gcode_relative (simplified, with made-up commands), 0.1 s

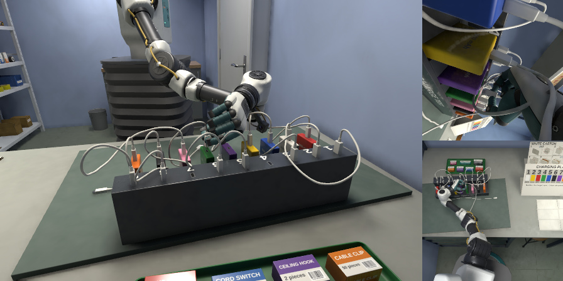R 324 -666 145, -84 -39 -37, 40 -92 6, 0, tips 17 35 107, 19 55 106, 7 45 63, -10 43 56, -22 41 51. Base. Camera 414 -1141 347, -13 91 -39, 99 13 -2

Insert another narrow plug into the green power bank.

G91 G1 X0.3 Y-1.0 Z-1.0
